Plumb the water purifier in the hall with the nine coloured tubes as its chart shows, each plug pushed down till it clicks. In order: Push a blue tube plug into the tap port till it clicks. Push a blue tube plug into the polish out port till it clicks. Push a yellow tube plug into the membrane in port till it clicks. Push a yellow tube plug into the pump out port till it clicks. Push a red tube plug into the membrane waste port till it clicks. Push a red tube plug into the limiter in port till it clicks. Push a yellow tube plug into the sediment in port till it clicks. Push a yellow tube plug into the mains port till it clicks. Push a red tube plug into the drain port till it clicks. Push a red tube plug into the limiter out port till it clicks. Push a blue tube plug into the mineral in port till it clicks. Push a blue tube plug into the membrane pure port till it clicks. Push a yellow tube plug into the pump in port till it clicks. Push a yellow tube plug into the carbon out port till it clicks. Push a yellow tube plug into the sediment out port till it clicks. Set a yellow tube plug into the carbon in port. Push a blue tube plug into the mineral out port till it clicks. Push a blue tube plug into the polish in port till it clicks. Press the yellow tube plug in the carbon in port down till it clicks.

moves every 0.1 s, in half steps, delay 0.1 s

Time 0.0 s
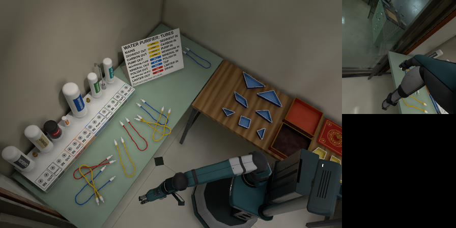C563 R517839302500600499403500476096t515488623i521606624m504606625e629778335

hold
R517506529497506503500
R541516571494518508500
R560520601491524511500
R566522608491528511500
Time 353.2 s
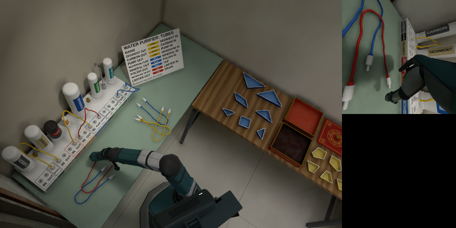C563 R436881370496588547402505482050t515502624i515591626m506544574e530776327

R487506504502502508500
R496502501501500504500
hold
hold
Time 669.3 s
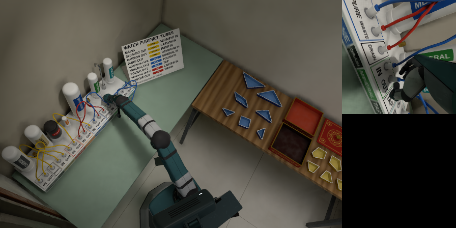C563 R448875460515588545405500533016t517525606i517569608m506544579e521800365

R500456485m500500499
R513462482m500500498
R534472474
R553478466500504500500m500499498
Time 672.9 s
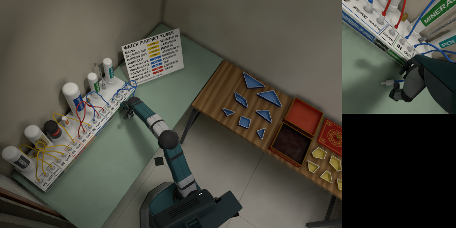C563 R474886443522597492431522569017t517525606i517569608m506544574e530793363

R504518499501502502500
R504516499501502502500
R504516499
R506514498
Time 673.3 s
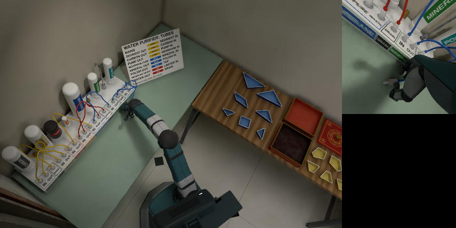C563 R475890443521597492432520570017t517525606i517569608m506544574e530793363

R506516498
R508514498
R508514498500502500500
R510512497
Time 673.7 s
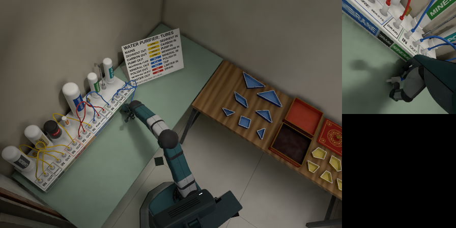C563 R476893442521597493432520571017t517525606i517569608m506544574e530793364

R510510497
R508506500
hold
hold
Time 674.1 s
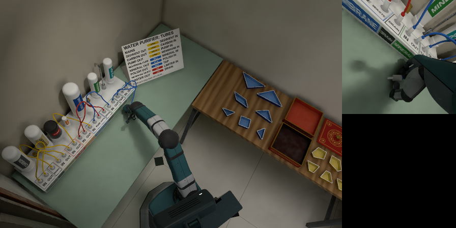C563 R477895442521598493433520571016t517525606i517569607m506544574e530793364

hold
Rt500505500i500496501
hold
Ri500496501
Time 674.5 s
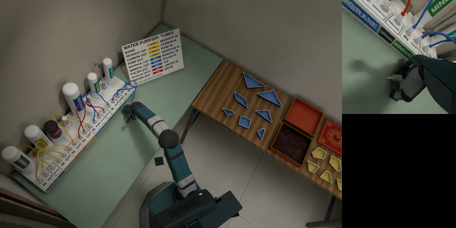C563 R477895442521598493433520571015t517526606i517568607m506544574e530793364

Rt501502500i501496500
Ri501495500
Rt500501500
Ri500501500
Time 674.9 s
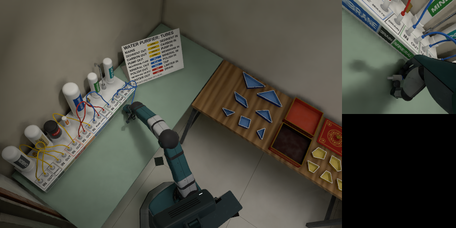C563 R478895442521598493433520571008t518530606i518563607m506544574e530793364

R502502499t500504499i500496499m500500499
Rt501510495i501490495m500500497
Rt502516492i503485492
Rt502516492i503485492m500500497
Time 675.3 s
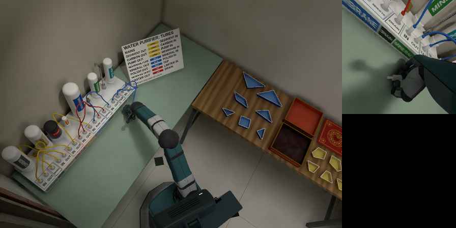C563 R478895442521597492433520571003t518533605i519559606m506544572e530793364

Ri502487494m500500497
Rt502513494m500500497
Rt503513493i502489495m500500497
Rt502514493i502488495m500500497
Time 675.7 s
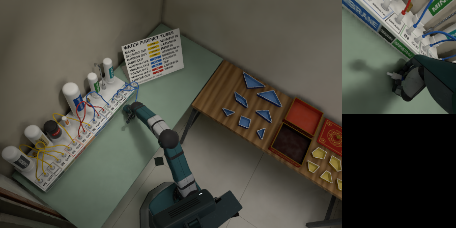C563 R478895442521597492433520571000t517536605i519555605m506544569e530793364

hold
Rt502515492i503487494m500500497
hold
hold
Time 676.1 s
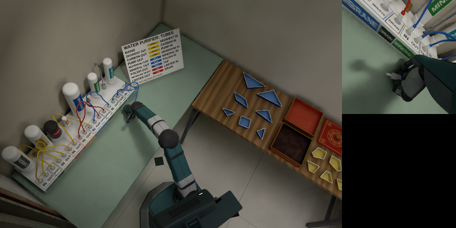C563 R478895442521597492433520571000t517537606i520555606m506544565e530793364

Rt502513493i502489494m500501499
Rm500501499
Rt500502502i500498502m500500511
Rt500503502m500499511
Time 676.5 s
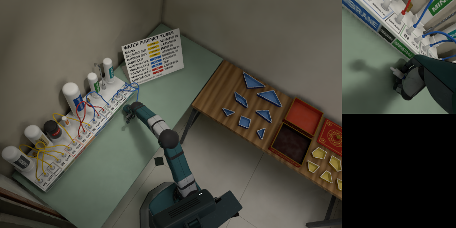C563 R478895442521597492433520571000t517541605i520551606m506545563e530793364

Ri500497501
Rt501505500
Rt501501499i500498499
Rt501496500i500503499
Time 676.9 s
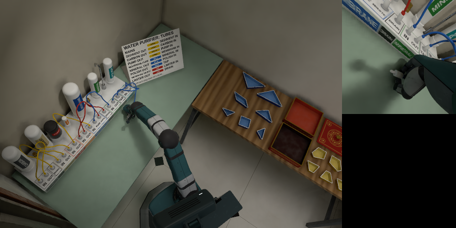C563 R478895442521597492433520571000t517541608i519552609m506543573e530793364

Rt500489498i498512499
Rt500486499i498515500
Rt500488500i498516500
Rt500492501i498513500
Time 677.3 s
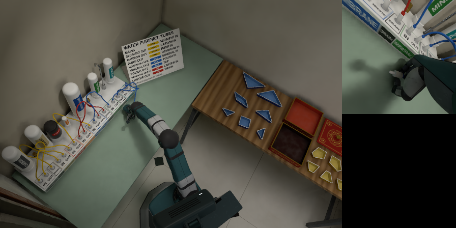C563 R478895442521597492433520571005t517532607i518560607m506544574e530793364

Rt500497499i499510500
Rt500499499i499507500
Ri499505501
Ri499503502
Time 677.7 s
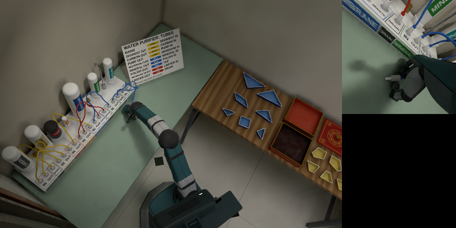C563 R478895442521598493433520571018t517525607i517571606m506544574e530793364

hold
Ri500501502
R502502499i500500502
hold
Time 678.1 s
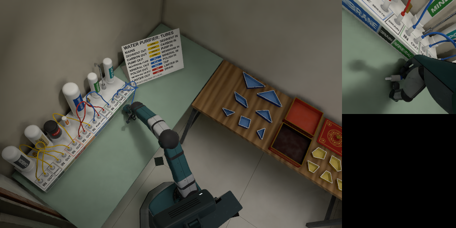C563 R478895442521598493433520571018t517525606i517572607m506544574e530793364

Ri500499502
hold
Ri500498501
R502504499
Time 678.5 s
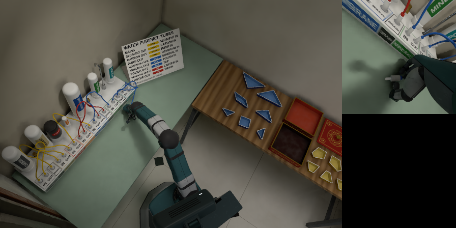C563 R478894442521598493433519571018t517525606i517572608m506544574e530793363

Ri500498500
hold
hold
Ri500499500
hold
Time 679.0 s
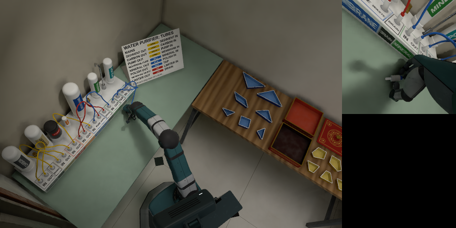C563 R478894442521598493433520571017t517525606i517569608m506544574e530793363

hold
Ri500499500
hold
R501502496500500500500
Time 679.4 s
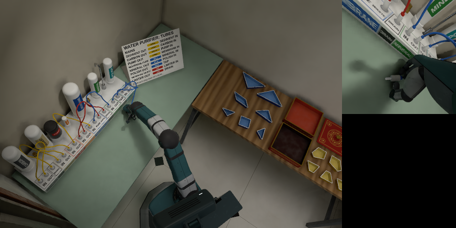C563 R478894442521598493433520571016t517525606i517569608m506544574e530793363

R499502490502496501500
R497502490i500501500
R498502494502498499500
hold
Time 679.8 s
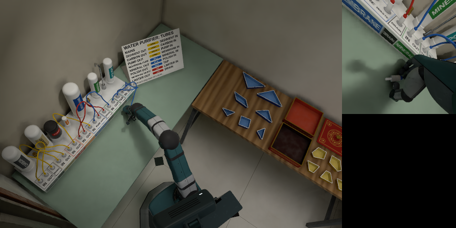C563 R477895440521598494432518570016t517525606i517568608m506544574e530792362

Ri500501500
hold
hold
Rt501505500i501496500
hold
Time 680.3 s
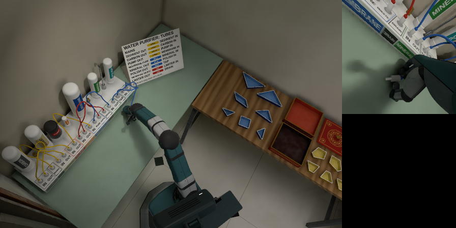C563 R477895440520598495431518570017t517525606i517569607m506544574e530792362

Ri500496501
Rt500502500i500496501
Ri500495500
Rt500502500i501495500
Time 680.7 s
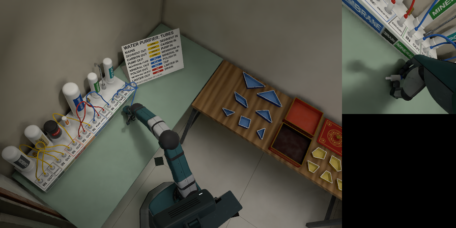C563 R477895440521598495431518570009t518530607i518564608m506544574e530792362

Rt500503500i501495500
Rt500500499i500499500
Rt501506497i501493497m500500499
Rt501513494i502487493m500500497
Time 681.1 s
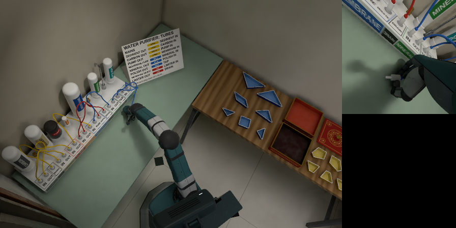C563 R477895440521598495431518570006t517531607i518560608m506544574e530792362

Rt502517492i503484490
Rt502516492m500500497
Rt502513494i502488494m500500497
Rt501508497i501492497m500500497
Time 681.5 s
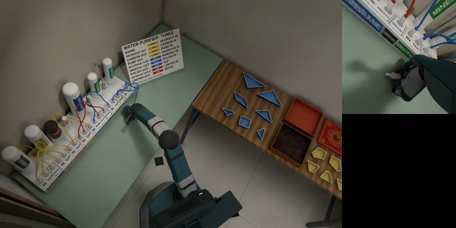C563 R477895440521598495431518570000t517535605i519556606m506544571e530792362

Rt501505498i500494498m500500497
R500500500500500500500t501507497i500493496m500500497
Ri500492496m500500497
Rm500500497
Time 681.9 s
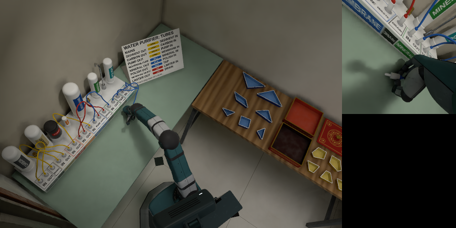C563 R477895440521598495431518570001t517535606i519557608m506544567e530792362

hold
Rm500501498
Rt501506498i501494498
Rt500502499i500498499m500500501
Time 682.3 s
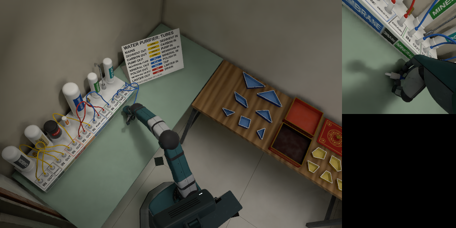C563 R477895440521598495431518570001t517534606i519556608m506544564e530792362

Rt500499500i500501500
Rt500496500i500503499
Rt500494500i499506499
Rt499488500i498513499m500499505
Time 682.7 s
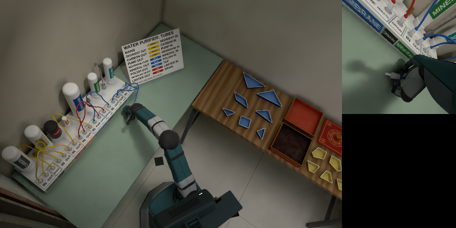C563 R477895440521598495431518570004t517533606i518559608m506544565e530792362

Rt500493500i499510500m500500506
Rm500500506
R500500500i499503501m500500505
Rt500501500
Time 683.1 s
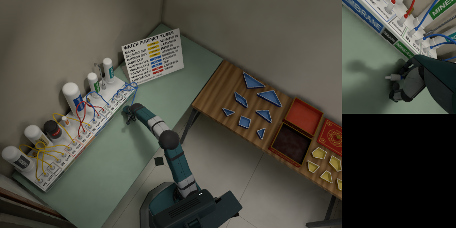C563 R477895440521598495431518570018t517523606i517569607m506543570e530792362

R500500500499498498500
R499496498498492494500i500501501
R499494496500484492500m500500501
R499492496499482490500
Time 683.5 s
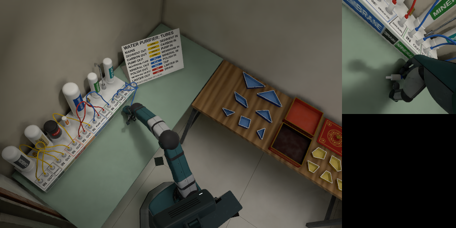C563 R477894440522597495430520568018t517524606i517571608m506543573e530792362

R499490496499484490500i500499499
R499494498498490494500
hold
Ri500499500
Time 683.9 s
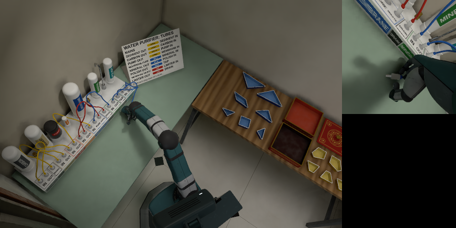C563 R477893439529596497424525560017t517524606i517570607m506543574e530792362

hold
hold
hold
hold
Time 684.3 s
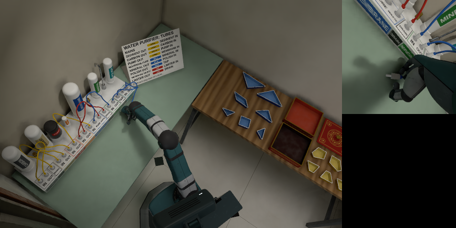C563 R477893439529596497424525560017t517524606i517569607m506543574e530792362

hold
R496502495500496500500
R491504492502494499500
R493506491
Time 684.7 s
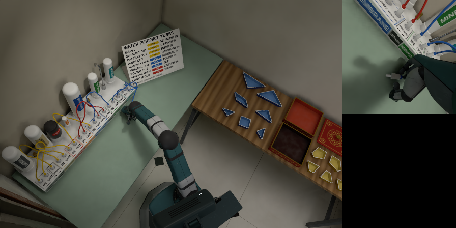C563 R477893439529596497424525559017t517524606i517569607m506543574e530792362

R496508495500498500500
hold
hold
hold
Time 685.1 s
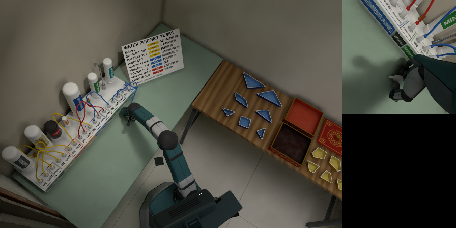C563 R476894438529596499422525558017t517524606i517569607m506543574e529792362

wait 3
Rt500504500i500495500
hold
Rt500504500
Ri501495500
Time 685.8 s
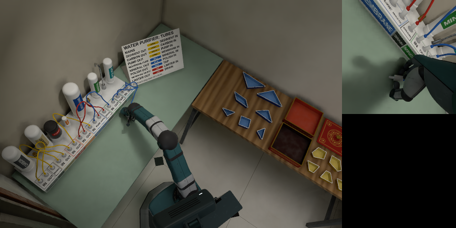C563 R476894438529596499422525558012t517528606i517565608m506543574e529792362

Rt500502500
Rt500498500i501495500
Rt500497500i500495500
Ri500495500
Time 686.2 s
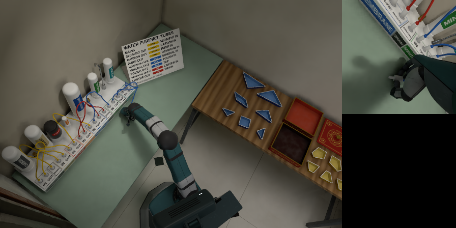C563 R476894438529596499422525558008t517529606i518561608m506543574e529792362

Rt500498500i500495500
Ri501495500
Ri501495500
Rt500501500i500500499
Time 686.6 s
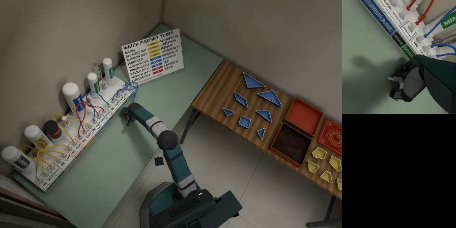C563 R476894438529596499422525558008t517526606i519555608m506543574e529792362

Rt501508498i501495497m500500498
Rt501514495i502490493m500500497
Rt502517492i503486490m500500497
Rm500500497
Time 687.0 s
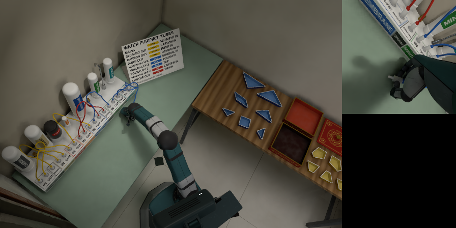C563 R476894438529596499422525558004t518530607i519554607m507543573e529792362

R500502500t501516491i504482489m500500497
Rt500515492m500500497
Rt500514492i504482489m500500497
hold
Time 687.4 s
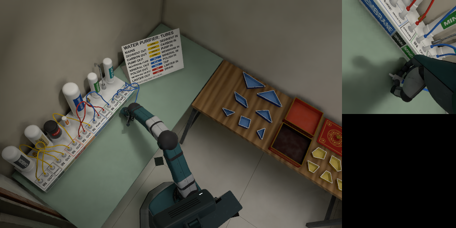C563 R476894438529596499422525558002t519532607i519555608m507543569e529792362

Rt500514491m500500497
R502500499
R502498499m500500497
R502488501
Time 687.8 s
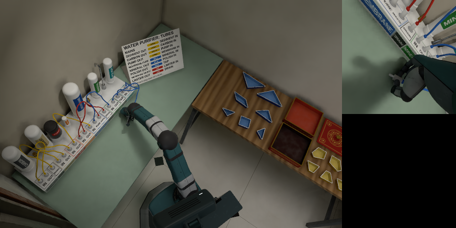C563 R476894438529596499422525558002t519532607i519555609m507543566e529792362

R501472502
R503464503504496501500m500501499
R505468505511494503500
R509474510518490505500
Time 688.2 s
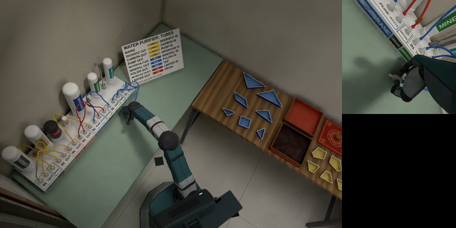C563 R476889438529596500422524557002t519532607i519555609m507544564e530790360

R510480514525488507500
R513480515527486507500
R513480517529486506500
R512480521529488506500
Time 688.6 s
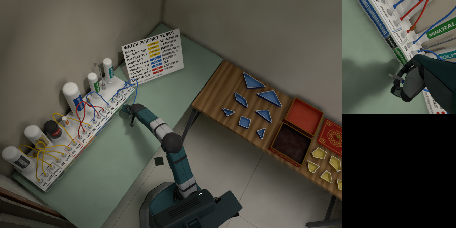C563 R478884441524595518416511553003t519532607i519555609m507544563e534786356

R510478528528490504500
R510476535530490504500
R507476540530490502500
R506480542530492502500
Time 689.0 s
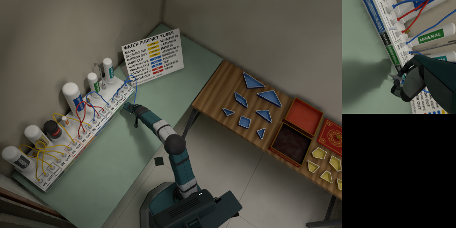C563 R480879448519590540412497547003t519532607i519555609m507544563e537783354

R503482547528494502500
R502486551525496501500
R496490553523496500500
R490496553518496499500
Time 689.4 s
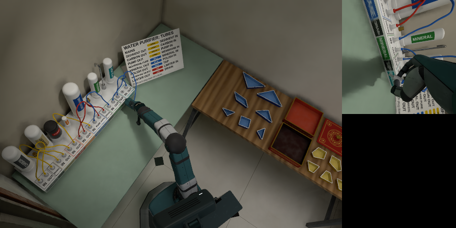C563 R481875459515580558410488541002t519532607i519555609m507544563e537785356

R484496554515498500500
R482498555513498501500
R479498552510498499500
R484500538506498500500
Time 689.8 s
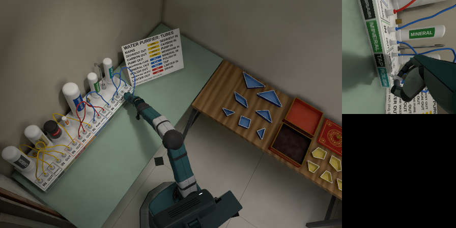C563 R478874471515573567409484538002t519532607i519555609m507544563e535790363

R492500517t499514491i504481487m500501499
R499498502502500501500
R500498500
hold
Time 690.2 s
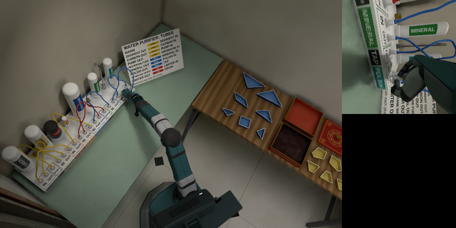C563 R476874476514571569409482537003t519532607i519555609m507545562e533793366

hold
hold
hold
hold
R484500511
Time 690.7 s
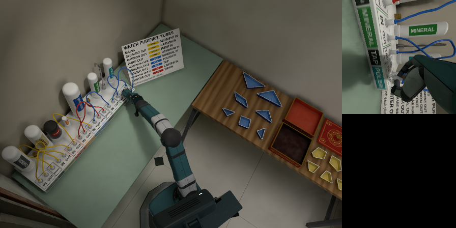C563 R476874476514571569409482537003t518532607i519555609m507545562e533793366

R471502521501498502500
R463506525501498502500
R462504526501498502500
R463502525501498504500
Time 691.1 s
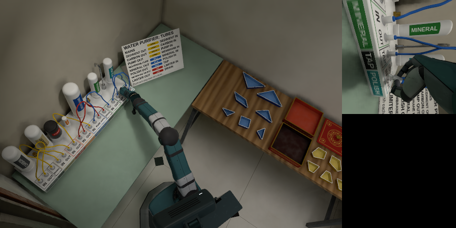C563 R470875480513571569409481536003t518532607i519555609m507545562e531797368

R467506522t501516490i504480487
R475506515502498501500
R482506511
R491504507t501517489
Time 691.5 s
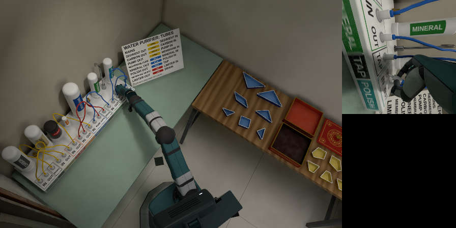C563 R463876484511570570408480534003t518532608i519555609m507545562e527803372

hold
R500502500
hold
hold
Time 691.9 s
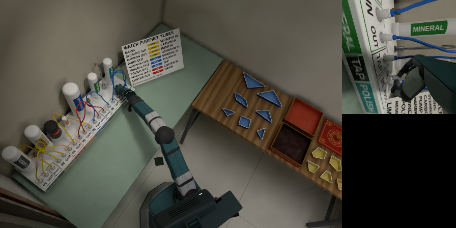C563 R462876485510570570408479534003t519532608i519555609m507545562e526804373

R502500501
hold
hold
R502502501
R505502503
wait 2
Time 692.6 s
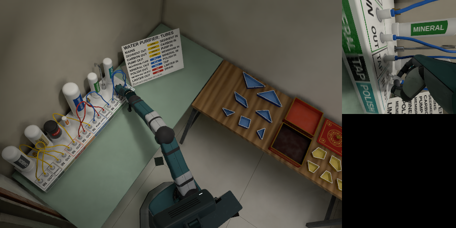C563 R463876485511570570408479534003t519532608i519555609m507545562e526804373

hold
hold
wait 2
R501502504
R501506504
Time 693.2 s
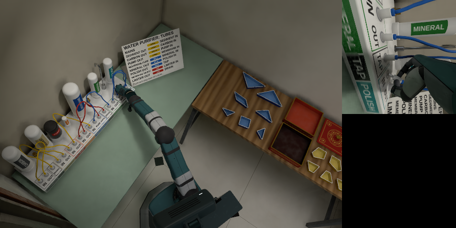C563 R463876485511570570408479534003t519532608i519555609m507545562e527804373

R501506504
R501504502
R502504499
hold
